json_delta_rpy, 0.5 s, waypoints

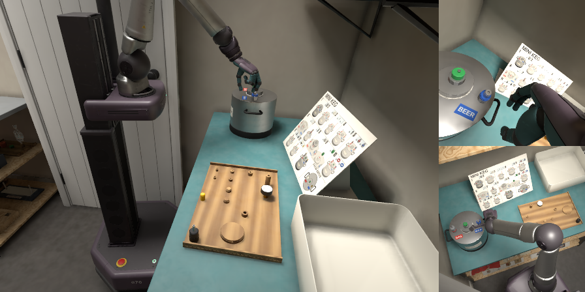R 507 72 1041, 0 0 -100, 96 -28 0, 38, tips 15 20 124, 24 73 126, 6 73 125, -10 40 66, -21 39 60. Base. Camera 290 -996 1394, 9 85 -51, 100 -8 4

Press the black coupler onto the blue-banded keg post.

{"arm": {"position": {"x": -81.0, "y": -200.0, "z": -47.9}, "rotation": {"roll": -0.2, "pitch": 0.1, "yaw": -19.4}, "thumb": {"thumb_x": 0.1, "thumb_y": -0.7, "thumb_z": 0.0}, "index": {"index_x": -0.1, "index_y": -0.3, "index_z": -0.8}, "middle": {"middle_x": 0.0, "middle_y": -0.3, "middle_z": 0.0}, "ring": {"ring_x": -0.1, "ring_y": 0.2, "ring_z": -0.8}, "little": {"little_x": 0.3, "little_y": -0.1, "little_z": 0.0}}, "base": {"forward": 0.1, "left": 0.0, "turn_left": 0.0}}
